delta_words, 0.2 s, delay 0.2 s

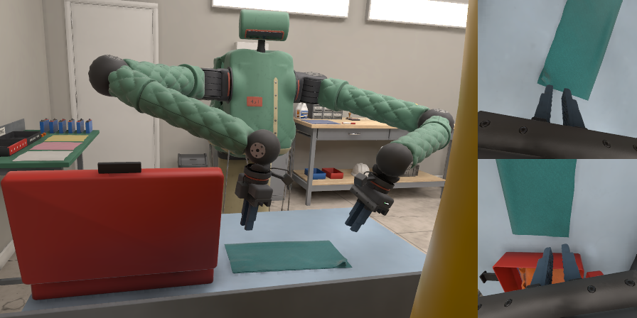R 36 373 872, -14 99 5, 41 11 -91, 16. L 329 385 918, -39 92 8, -28 -20 94, 16. Base. Camera 504, 1 22 97, 100 -4 0

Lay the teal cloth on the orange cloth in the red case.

R down 2 near 1 tipaway 1 ccw 6 tipright 1 open 21 L left 27 away 8 ccw 6 tipright 2 open 24 B500500500
